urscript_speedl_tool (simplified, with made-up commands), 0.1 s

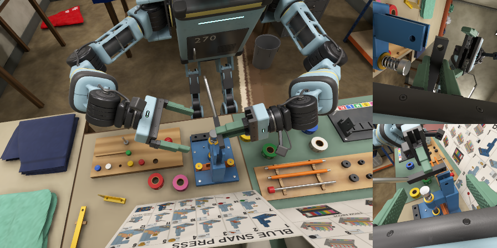R -40 440 261, 91 41 -9, -10 0 -99, 100. L 51 481 268, -97 22 -11, -22 -97 -1, 18. Base. Camera 734, -8 84 53, 100 9 0

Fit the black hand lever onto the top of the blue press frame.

right: speedl(in_tool([-0.012, -0.002, -0.002, 0.00, 0.00, 0.00]), a=5)
right: rq_move(22)
left: speedl(in_tool([0.003, -0.002, 0.006, -0.01, 0.00, -0.05]), a=5)
left: rq_move(233)
set_base([0.000, 0.000, 0.00])
